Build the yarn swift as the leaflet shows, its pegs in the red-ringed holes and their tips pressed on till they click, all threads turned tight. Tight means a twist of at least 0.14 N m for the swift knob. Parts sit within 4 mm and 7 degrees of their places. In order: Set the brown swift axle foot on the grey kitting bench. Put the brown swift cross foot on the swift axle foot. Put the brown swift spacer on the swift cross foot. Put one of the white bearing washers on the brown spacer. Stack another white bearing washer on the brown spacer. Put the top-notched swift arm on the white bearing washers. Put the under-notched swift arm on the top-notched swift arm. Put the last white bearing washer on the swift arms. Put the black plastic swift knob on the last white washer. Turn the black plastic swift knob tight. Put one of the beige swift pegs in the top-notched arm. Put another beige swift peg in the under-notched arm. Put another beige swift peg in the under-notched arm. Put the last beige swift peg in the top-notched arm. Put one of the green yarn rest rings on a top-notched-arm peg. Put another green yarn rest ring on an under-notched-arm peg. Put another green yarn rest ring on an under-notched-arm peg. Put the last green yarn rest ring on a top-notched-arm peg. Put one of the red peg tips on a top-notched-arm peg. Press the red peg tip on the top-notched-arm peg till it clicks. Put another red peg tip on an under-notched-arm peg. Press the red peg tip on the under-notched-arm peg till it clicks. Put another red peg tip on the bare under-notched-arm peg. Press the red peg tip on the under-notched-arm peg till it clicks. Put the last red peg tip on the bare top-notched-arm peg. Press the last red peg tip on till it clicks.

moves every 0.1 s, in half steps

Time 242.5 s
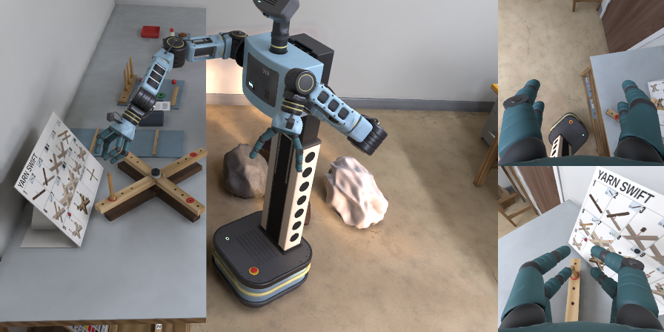C538 R399733558451565442423498564027t519478631i519522631m481522631r481478631e441687665 L534689505479588457402484513112t519566631i519434631m481434631r481566631e604688541

R478502642500524500500
R477510646500526500500
R477512644500526498500
R477510644500526498500
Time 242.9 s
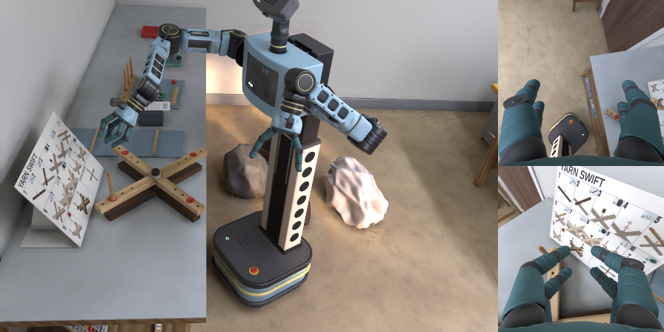C538 R396734581443564449432499574027t519478631i519522631m481522631r481478631e435684684 L534689505479588457402484513112t519566631i519434631m481434631r481566631e604688541

R477512644500526498500
R477512646500526500500
R477512646502526500500e505498609
R477512646502526500500
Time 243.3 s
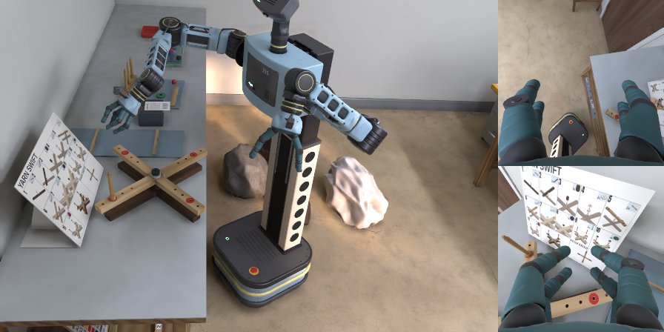C538 R392735605436564457444499583027t519478631i519522631m481522631r481478631e434684703 L534689505479588457402484513112t519566631i519434631m481434631r481566631e604688541

R477512644500526498500
R477514644500526498500
R476512644500524498500
R475512646502526500500
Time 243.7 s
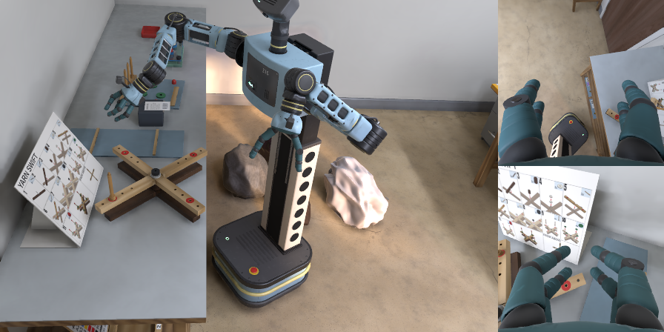C538 R388737628431564466456499590027t519478631i519522631m481522631r481478631e437686721 L534689505479588457402484513112t519566631i519434631m481434631r481566631e604688541

R475512646502526500500
R477514644500526500500
R477514644500526500500
R477512644500526500500
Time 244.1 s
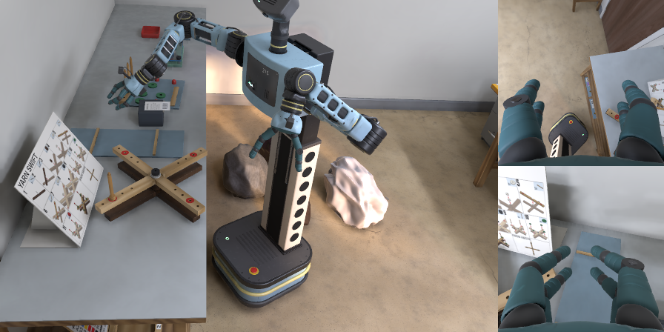C538 R384739652427564476469499595027t519478631i519522631m481522631r481478631e446690737 L534689505479588457402484513112t519566631i519434631m481434631r481566631e604688541

R477510644500526500500
R478510642500526500500
R478512642500526500500
R478510642502526500500
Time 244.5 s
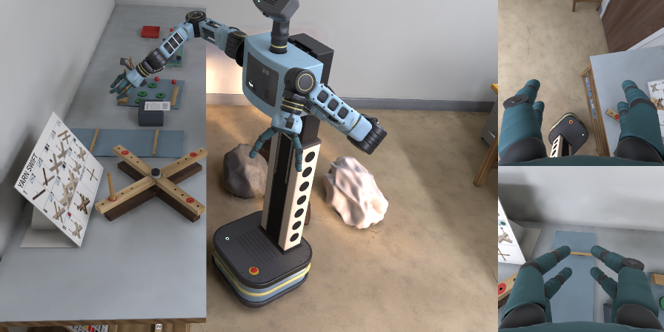C538 R380741676424564487483500599027t519478631i519522631m481522631r481478631e457693750 L534689505479588457402484513112t519566631i519434631m481434631r481566631e604688541

R478510642502526500500e566518546
R478510642500526500500e565522541
R476510640500526500500
R478510640500526500500
